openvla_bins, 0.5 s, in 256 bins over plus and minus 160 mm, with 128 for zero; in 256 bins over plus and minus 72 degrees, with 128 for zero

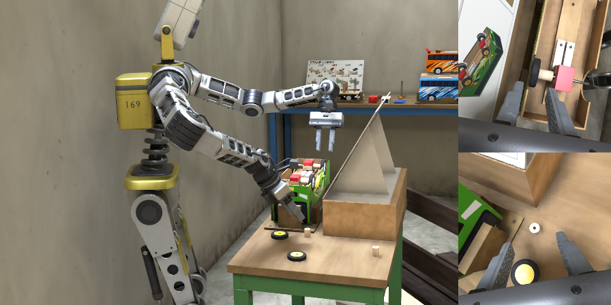R 192 178 1853, 57 74 35, 32 20 -93, 58. L 327 -16 2176, -10 98 -17, -94 -4 33, 31. Base. Camera 665, -4 -97 -22

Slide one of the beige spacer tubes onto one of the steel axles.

141 146 137 128 128 128 89 127 146 122 129 128 131 72 128 128 128
